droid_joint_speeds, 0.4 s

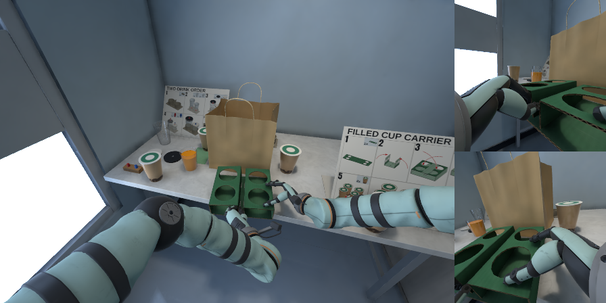R joints 97 51 -120 87 -41 -30 -132, 648 -102 59, 19 80 -56, 98 -17 9, 81, tips 21 -7 104, 19 86 105, 10 91 104. L joints 97 6 -118 72 75 -127 -127, 603 6 33, 85 -5 -52, -30 -86 -41, 0, tips 18 -32 103, 17 -42 106, 4 -36 103. Torso joints 175. Base. Head 4 22. Camera 198 6 550, 82 6 -56, 7 -100 -2

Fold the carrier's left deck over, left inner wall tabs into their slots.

[0.00, 0.00, 0.00, 0.00, 0.00, 0.00, 0.00, 0.00, 0.000, 0.000, 0.000, 0.000, 0.000, 0.000, 0.000, 0.000, 0.000, -0.03, -0.07, -0.04, -0.10, 0.00, -0.04, -0.07, 1.00, -0.005, -0.001, 0.000, 0.000, 0.000, 0.000, 0.000, 0.000, 0.000, 0.000, 0.000, 0.000, 0.000, 0.00, 0.00]
